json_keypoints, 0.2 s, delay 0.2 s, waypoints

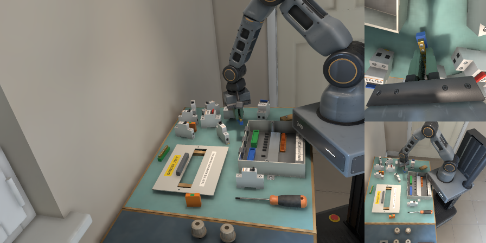R 312 -297 59, 0 0 -100, 100 -6 0, 8. Base. Camera 670 799 703, -10 -87 -49, -97 20 -16
{"arm": {"points": [311.9, -297.6, 179.2, 298.0, -296.2, 59.2, 325.7, -297.9, 59.2]}, "base": [0.0, 0.0, 0.000]}

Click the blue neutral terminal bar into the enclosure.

{"arm": {"points": [331.4, -195.9, 218.9, 320.8, -192.4, 99.0, 339.9, -198.4, 98.8]}, "base": [-0.7, 0.0, 0.000]}
